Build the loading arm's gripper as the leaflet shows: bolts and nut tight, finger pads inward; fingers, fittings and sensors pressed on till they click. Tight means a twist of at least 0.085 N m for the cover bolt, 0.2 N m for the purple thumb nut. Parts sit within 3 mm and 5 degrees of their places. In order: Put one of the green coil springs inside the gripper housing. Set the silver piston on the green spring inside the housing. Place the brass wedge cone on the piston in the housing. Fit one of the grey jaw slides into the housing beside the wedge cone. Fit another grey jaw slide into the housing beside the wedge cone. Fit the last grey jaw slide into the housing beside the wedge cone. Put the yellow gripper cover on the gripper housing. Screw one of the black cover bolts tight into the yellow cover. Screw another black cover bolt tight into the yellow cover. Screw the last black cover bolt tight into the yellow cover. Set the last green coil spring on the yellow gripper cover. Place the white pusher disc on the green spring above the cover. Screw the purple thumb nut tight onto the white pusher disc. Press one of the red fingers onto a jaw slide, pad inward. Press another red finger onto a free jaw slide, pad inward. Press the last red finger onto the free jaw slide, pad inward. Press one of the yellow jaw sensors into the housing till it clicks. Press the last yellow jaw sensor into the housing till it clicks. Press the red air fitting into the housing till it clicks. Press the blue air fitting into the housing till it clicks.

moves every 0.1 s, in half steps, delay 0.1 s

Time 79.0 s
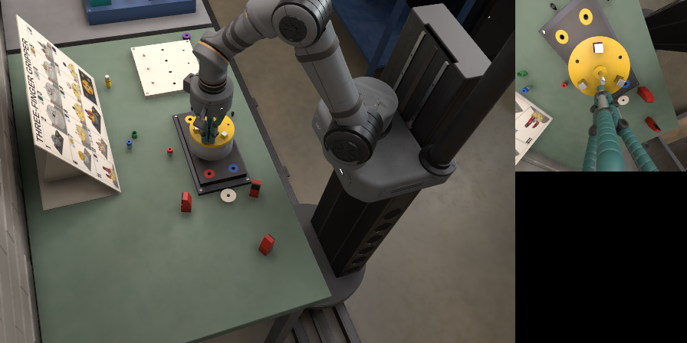C555 R499755447500600500593500538007e537639430

R500500500500620500500
R502500499500620500500
R502500499500620500500
R502500499500620500500
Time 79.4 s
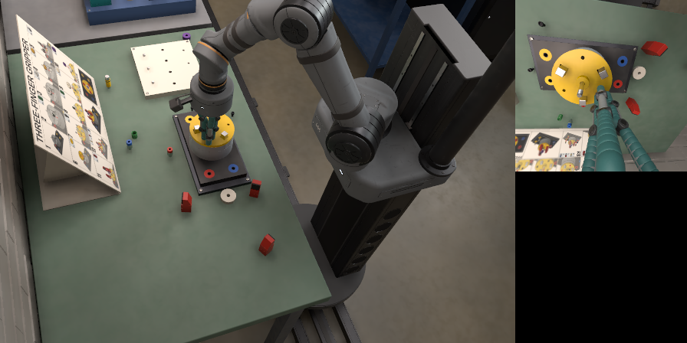C555 R499755447500600500588500452007e537640429

R502500499500620500500
R502500499500622500500
R502500499498620501500e507510500
R502502499497612499515
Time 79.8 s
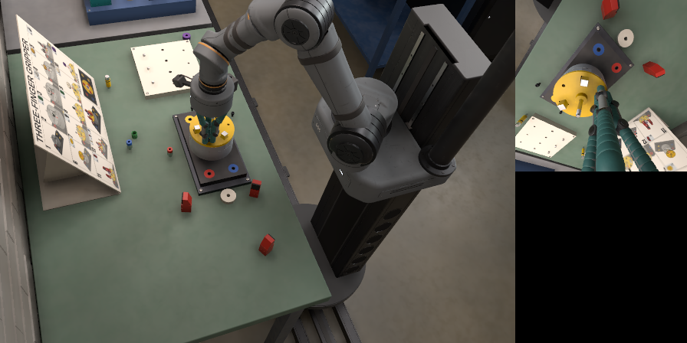C555 R499755447500600500506500400007e538641429

R502500499500570500509
R500502500502524499500
R497502499500504500500
R498500501500492500500
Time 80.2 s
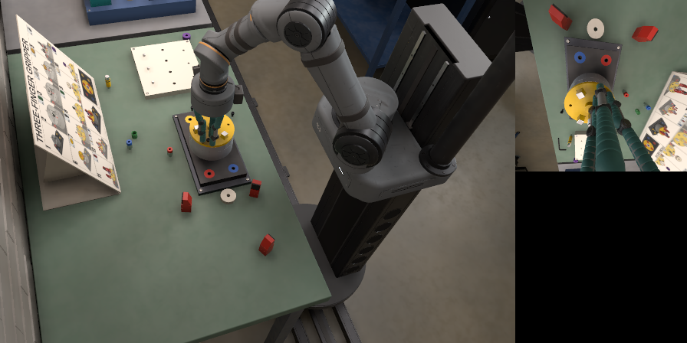C555 R499755447500600500464500407016e539641429

R501498502500448500500
R500500500500404500500
R500500500500384500500
R500500500500380500500
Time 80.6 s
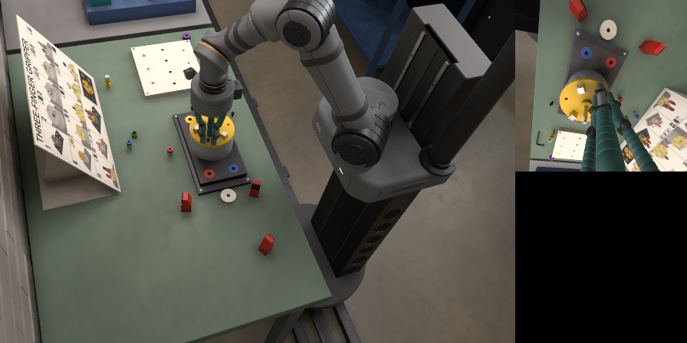C555 R499755447500600500499500400016e538641429

R500500500500380500500
R500500500500380500500
R500500500500382500500
R500500500500380500500
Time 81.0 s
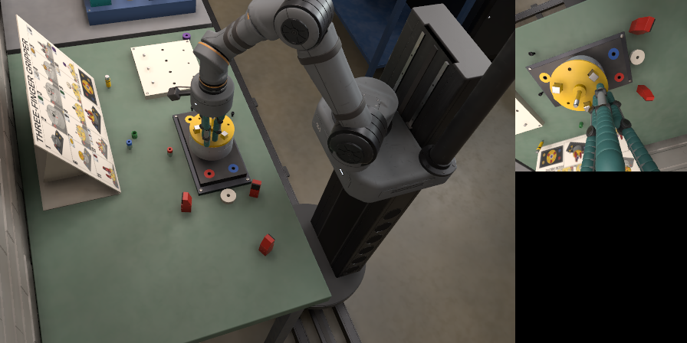C555 R499755447500600500584500446016e537640430

R500500500500380500500e500500500
R500500500500382500500
R500500500500382500500
R498500501500380500500
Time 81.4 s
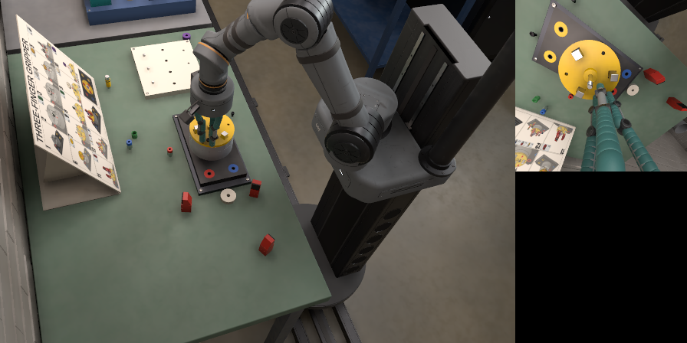C555 R499755447500600500598500521016e537640430

R498500501500380500500
R500500500500380500500
R502500499500380500500e500500500
R500500500500380500500
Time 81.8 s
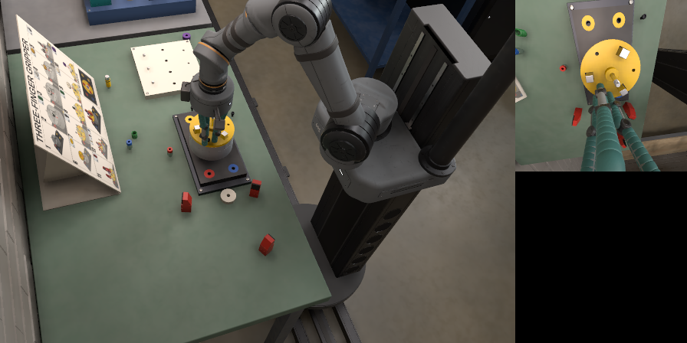C555 R499755447500600500545500589016e536639430

R500500500500380500500
R500500500500380500500
R500500500502380499500
R500500500502382499500
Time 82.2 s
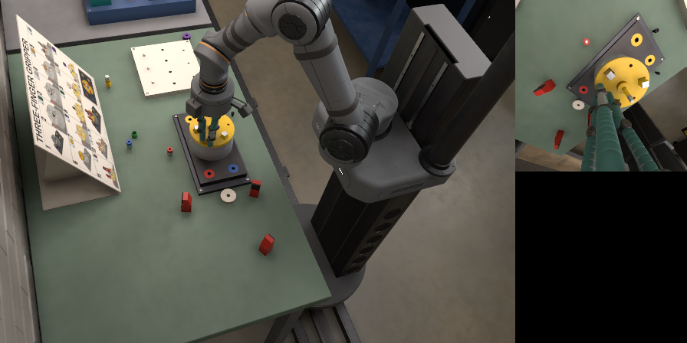C555 R499755447500600500448500585016e536638430

R500500500500380500500
R500500500500380500500e497502502
R501500502500380500500
R502500499500390500500
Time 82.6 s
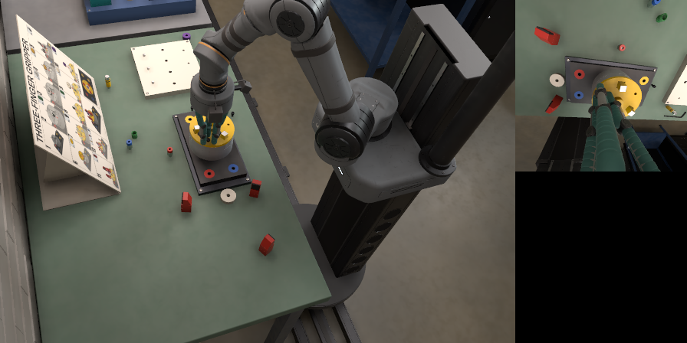C555 R499755447500600500403500523016e535637431

R498500501500428500500
hold
hold
hold
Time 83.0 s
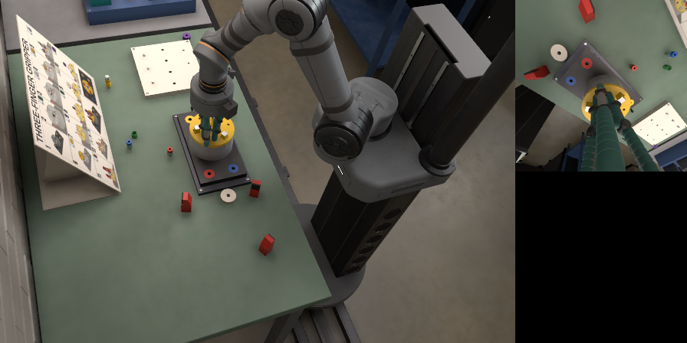C555 R499755447500600500404500470016e534637431

R500500500500500500483
R500500500
hold
hold
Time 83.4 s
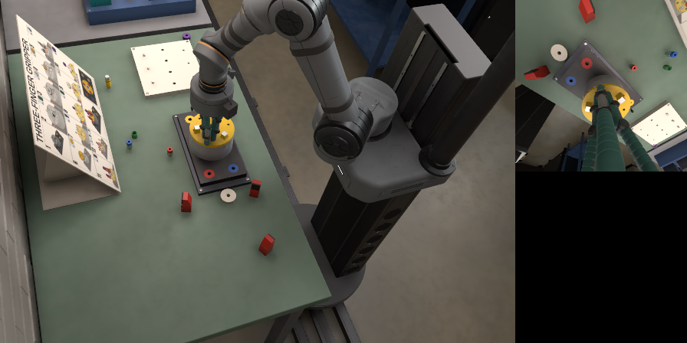C555 R499755447500600500404500470009e534637431

hold
hold
R500500500500528500500
R500500500500574500500
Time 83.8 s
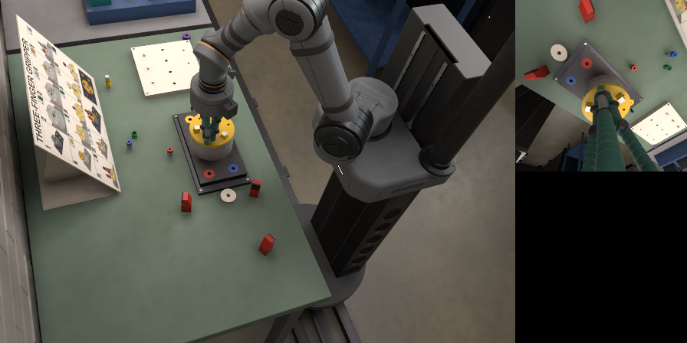C555 R499755447500600500404500473007e534637431

R500500500500608500500
R500500500500618500500
R500500500500620500500
R500500500500620500500e507506496
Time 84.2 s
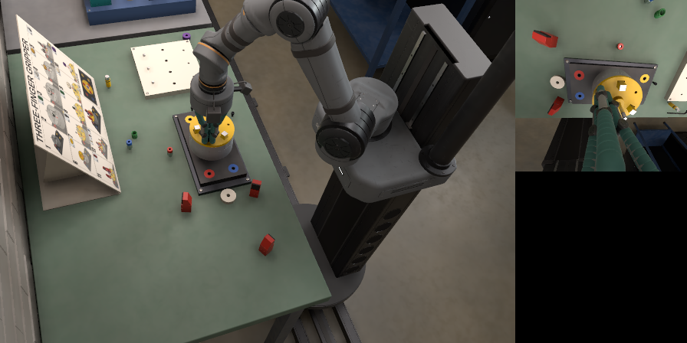C555 R499755447500600500418500558007e535638431

R500500500498620501500
R502500499498618501500
R500500500498620501500
R500500500500622500500
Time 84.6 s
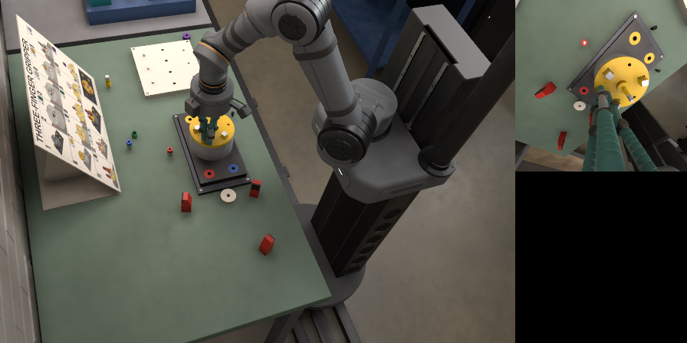C555 R499755447500600500483500599007e536638430

R500500500500620500500
R502500499498620501500
R502500499498620501500
R502500499500620500500
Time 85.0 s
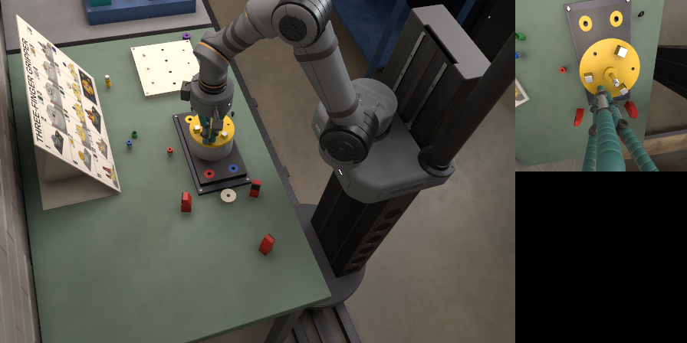C555 R499755447500600500567500574007e536639430

R502500499499620498500
R502500499500620500500
R502500499500620500500
R502500499500620500500
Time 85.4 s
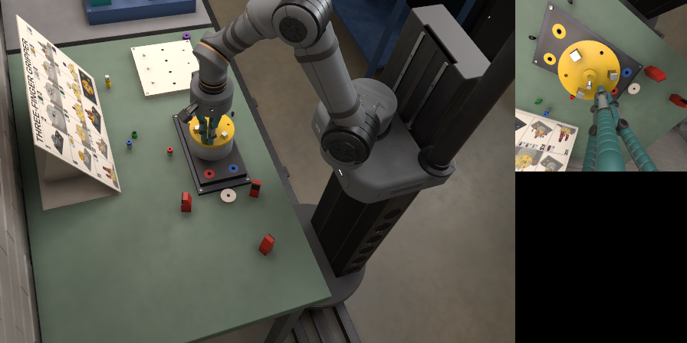C555 R499755447500600500600500494007e537639430

R502500499498620501500
R502500499498618501500
R502500499500620500500
R502500499499618498500
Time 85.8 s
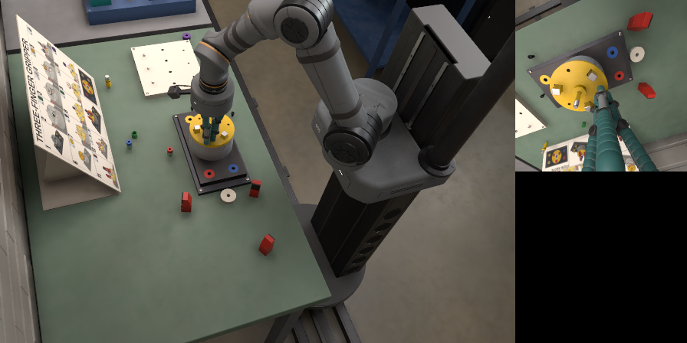C555 R499755447499600500548501412007e537640430

R500500500499620498500
R502502499499620498500
R502502499500594500515
R502500499500544500509e509508499
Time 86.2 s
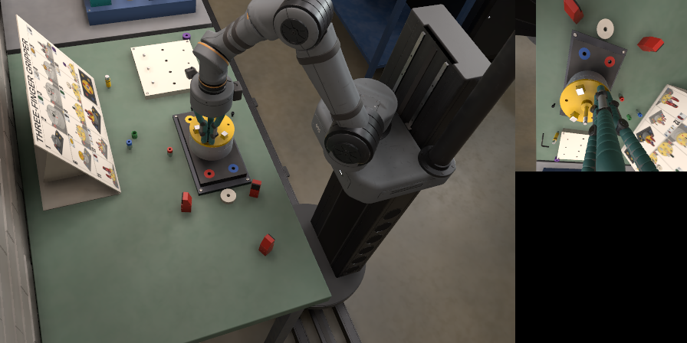C555 R499755447500600500468500405008e537640429

hold
R500502500
R498502501500472500500
R498500501500426500500
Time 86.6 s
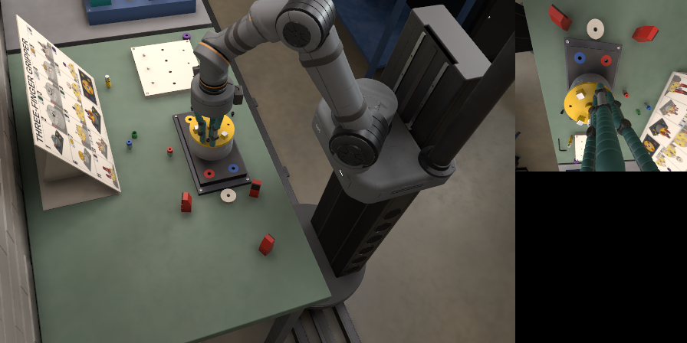C555 R499755447500600500471500404016e538641429

R498498501500392500500
R500500500500382500500
R500500500500378500500
R500500500500380500500
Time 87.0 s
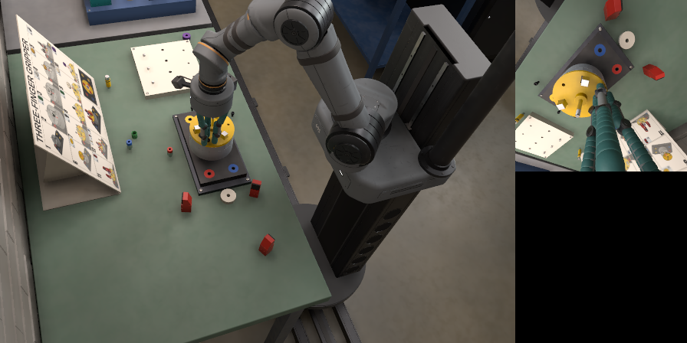C555 R499755447500600500542500409016e537641429

R500500500500380500500
R500500500500380500500
R500500500500382500500
R500500500500380500500
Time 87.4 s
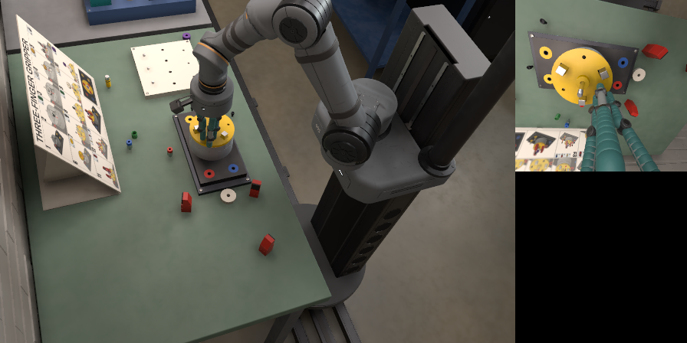C555 R499755447500600500599500488016e536639430

R500500500500380500500
R500500500500382500500
R500500500500380500500e505504497
R500500500500380500500
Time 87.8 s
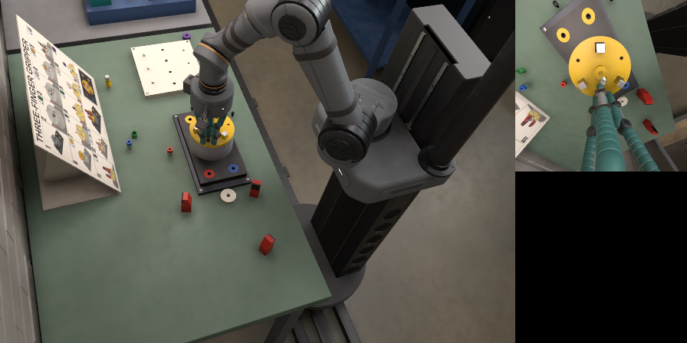C555 R499755447500600500571500570016e536639430

R502500499500382500500
R498500501500380500500
R498500501500380500500
R500500500500380500500
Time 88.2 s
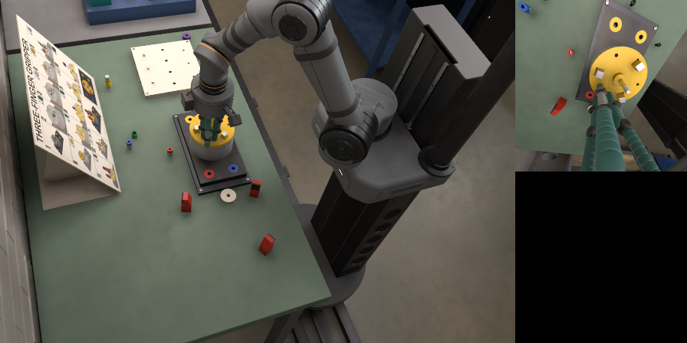C555 R499755447499600500491500600016e536638430

R502500499502380499500
R500500500502380499500e499500498
R498500501500380500500
R501500502500380500500
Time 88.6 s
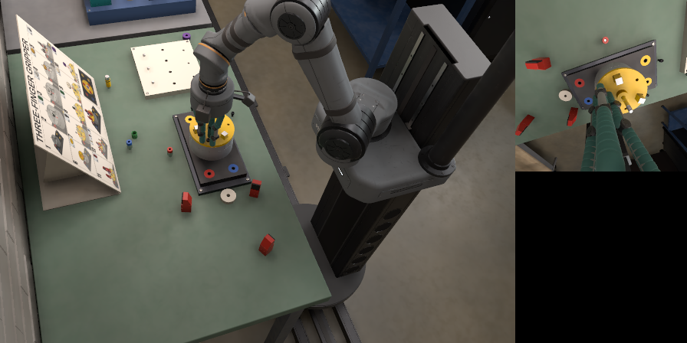C555 R499755447500600500423500564016e536638430

R501500502500378500500
R500500500502380499500
R499500498502382499500
R500500500500380500500
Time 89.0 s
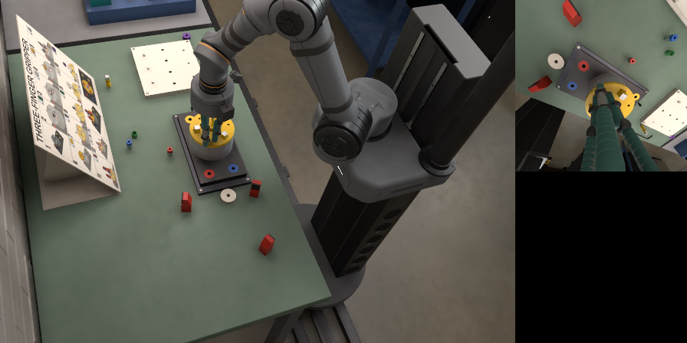C555 R499755447500600500405500468016e534637431

R500500500500408500500e500502500
R500500500500454500500
hold
hold
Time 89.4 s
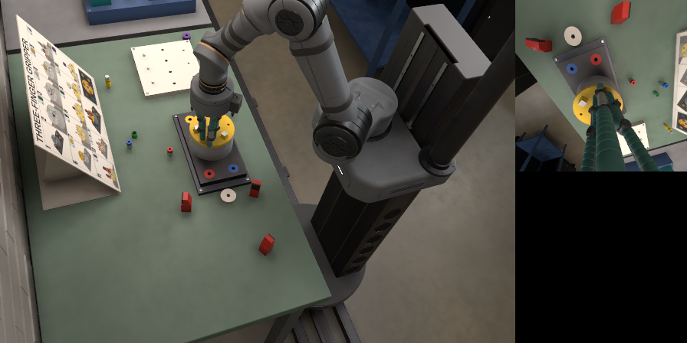C555 R499755447500600500427500432016e534637431

hold
R500500500500500500483
R500500500
hold
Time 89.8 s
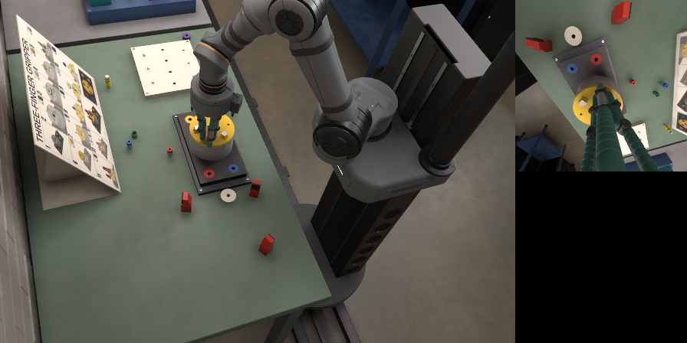C555 R499755447500600500427500432012e534637431

hold
hold
hold
R500500500500528500500
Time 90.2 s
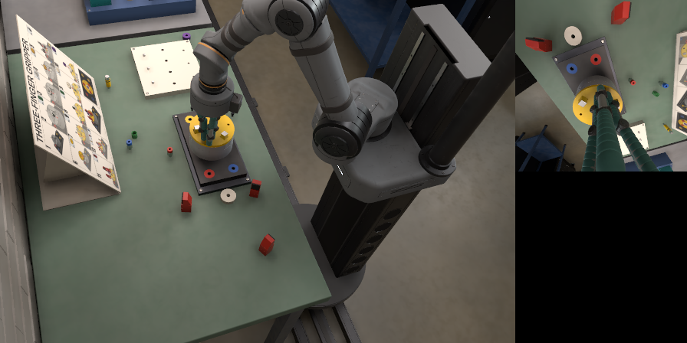C555 R499755447500600500427500432009e534637431

R500500500500574500500
R500500500500606500500
R500500500499620498500
R500500500497620499500
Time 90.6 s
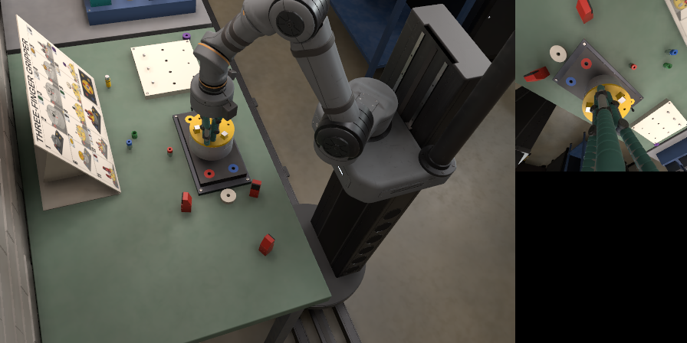C555 R499755447500600500401500484008e535637431

R500500500500620500500
R500500500500620500500
R500500500500618500500
R502500499498622501500
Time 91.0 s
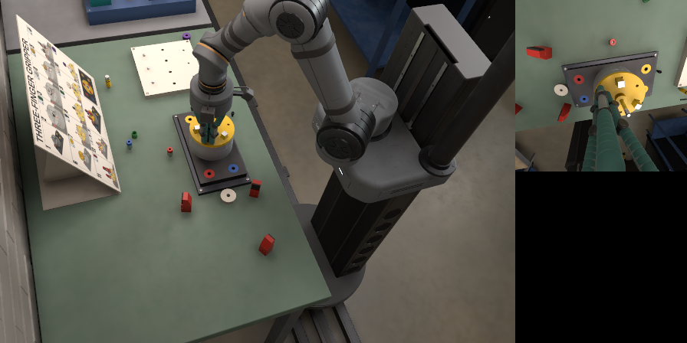C555 R499755447500600500433500575007e535638431

R502500499500620500500e509506495
R502500499500620500500
R502500499500620500500
R500500500498620501500
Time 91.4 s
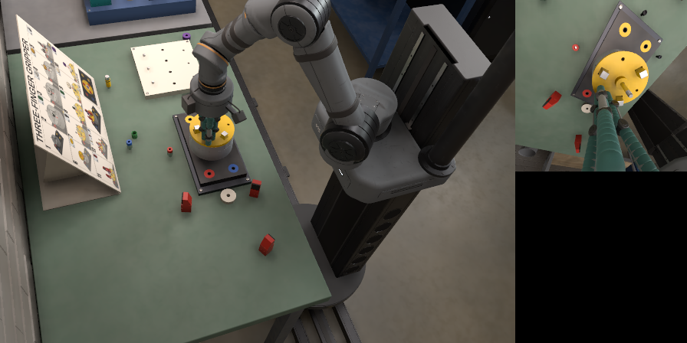C555 R499755447500600501506499600007e536639430

R502500499498620501500
R502500499500620500500
R502500499500620500500
R502500499500620500500
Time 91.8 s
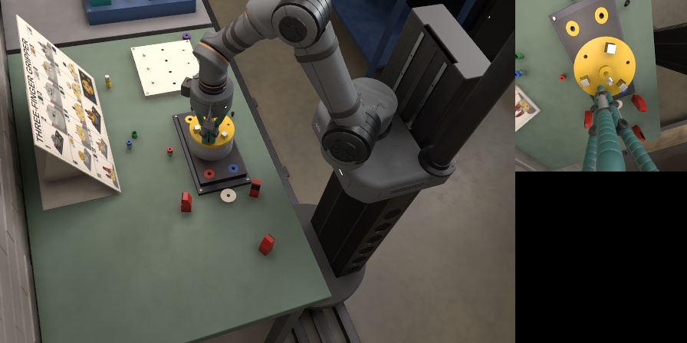C555 R499755447500600500582500557007e536639430

R502500499498618501500
R502500499498620501500
R502500499500620500500
R502500499499620498500
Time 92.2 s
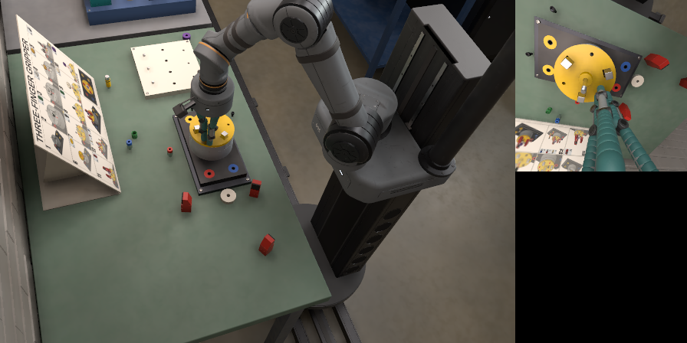C555 R499755447500600500592500461007e537640430

R502500499499618498500
R502502499500620500500
R502502499500620500500
R502502499499620498500
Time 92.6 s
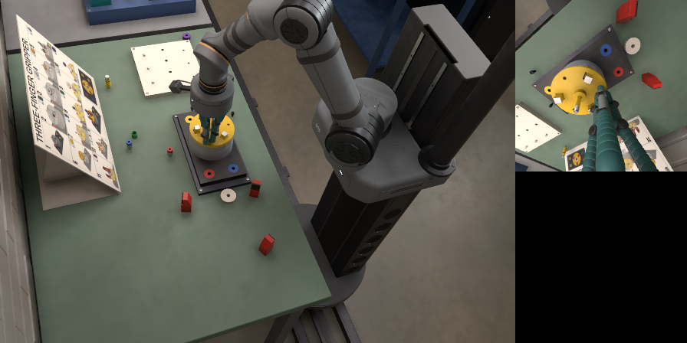C555 R499755447499600500528500404007e537640430

R500500500499620498500
R502500499500592500514e508508498
R502500499500544500509
hold
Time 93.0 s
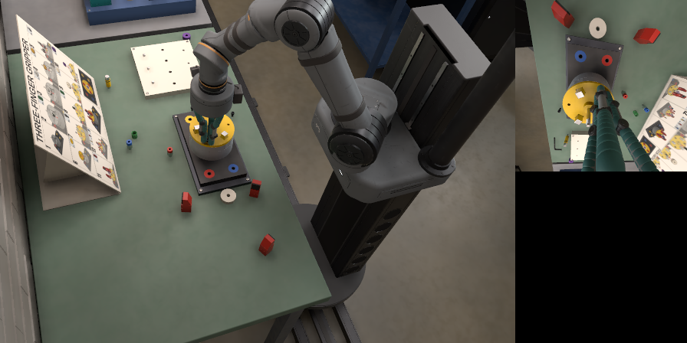C555 R499755447500600500465500406011e538641429

R497502502500500500500
R497502502500472500500
R500500500500426500500
R502498499500392500500
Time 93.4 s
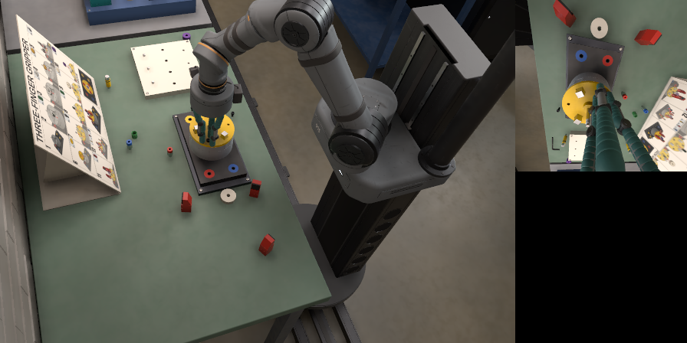C555 R499755447500600500478500402016e538641429

R500500500500380500500
R498500501500378500500
R500500500500380500500
R500500500500382500500
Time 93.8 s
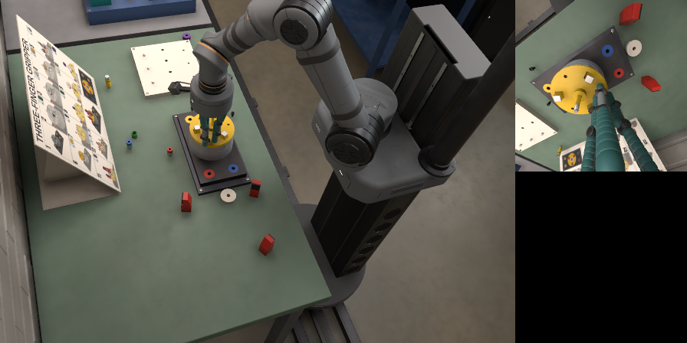C555 R499755447500600500570500429016e537640430

R500500500500382500500
R500500500500380500500
R500500500500380500500
R500500500500380500500
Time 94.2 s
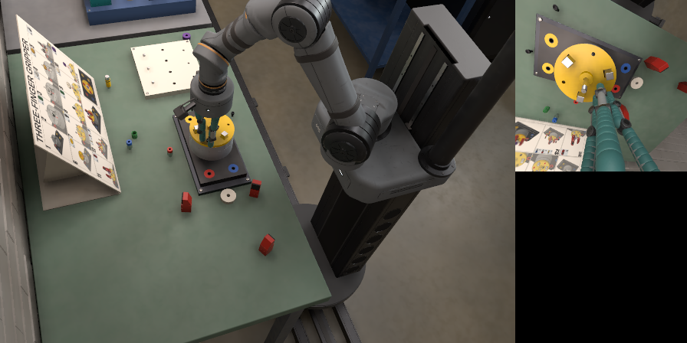C555 R499755447500600500600500510016e536639430

R500500500500380500500e505504497
R500500500500382500500
R502500499500380500500
R498500501500380500500
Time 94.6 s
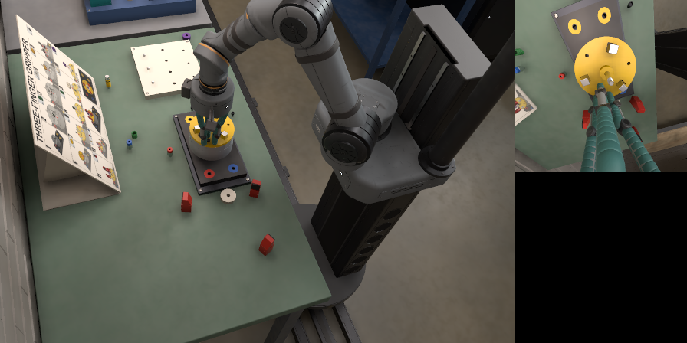C555 R499755447500600500563500577016e537640430

R498502501500380500500
R500500500500380500500
R502498499500380500500
R500500500502380499500e499500498
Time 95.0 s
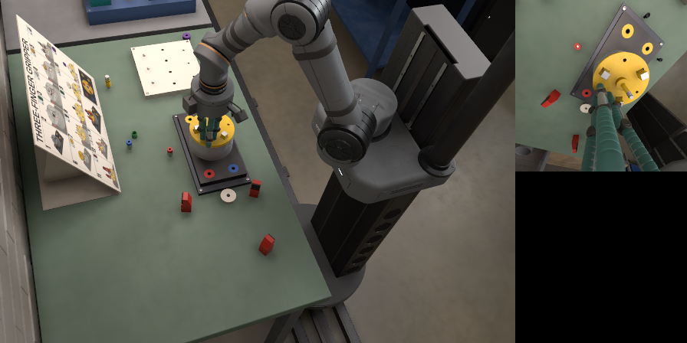C555 R499755447499600500479500598016e536639430

R498502501502380499500
R500500500500380500500
R501500502500380500500
R500500500500380500500
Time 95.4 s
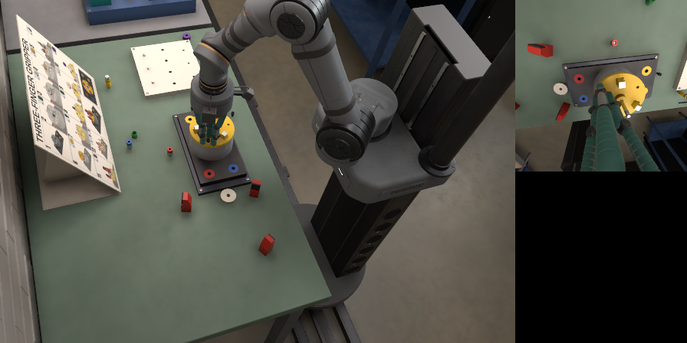C555 R499755447500600500411500545016e535638431

R500500500502378499500
R500500500500380500500
R500500500500380500500e500500500
R500500500500408500500
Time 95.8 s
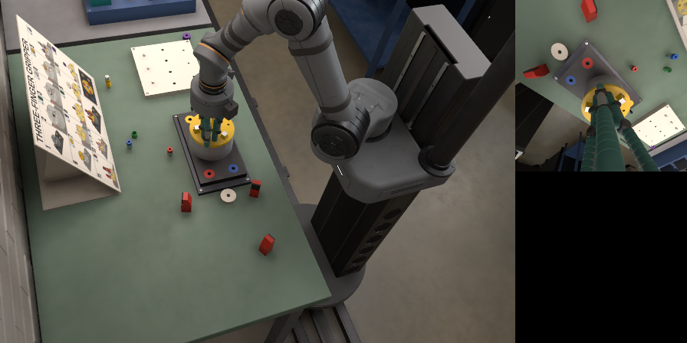C555 R499755447500600500415500448016e534637431

R502500499500456500500
R500500500500488500500
hold
hold
